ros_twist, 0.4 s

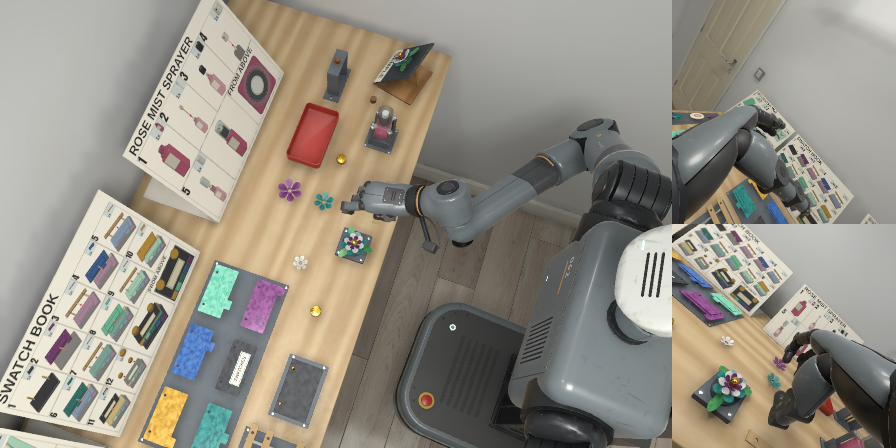R 488 -136 101, 35 2 -94, 93 16 35, 26, tips 17 17 108, 27 76 110, 6 43 74, -13 40 67. L 397 397 405, 85 -48 -20, -50 -87 -2, 96, tips 17 13 122, 29 -106 123, 6 -107 125, -18 -107 121. Camera 383 289 1346, 11 -29 -95, -92 -39 1

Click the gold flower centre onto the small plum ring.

right_twist: {linear: {x: 0.000, y: -0.090, z: 0.065}, angular: {x: 0.00, y: -0.67, z: -0.02}}
right_gripper: {position: 0.043}
right_thumb: {thumb_x: 0.000, thumb_y: -0.024, thumb_z: 0.029}
right_index: {index_x: 0.002, index_y: 0.024, index_z: 0.028}
right_middle: {middle_x: 0.000, middle_y: 0.000, middle_z: 0.000}
right_ring: {ring_x: 0.000, ring_y: 0.000, ring_z: 0.000}
left_twist: {linear: {x: 0.000, y: 0.000, z: 0.000}, angular: {x: 0.00, y: 0.00, z: 0.00}}
left_gripper: {position: 0.096}
left_thumb: {thumb_x: 0.000, thumb_y: 0.000, thumb_z: 0.000}
left_index: {index_x: 0.000, index_y: 0.000, index_z: 0.000}
left_middle: {middle_x: 0.000, middle_y: 0.000, middle_z: 0.000}
left_ring: {ring_x: 0.000, ring_y: 0.000, ring_z: 0.000}
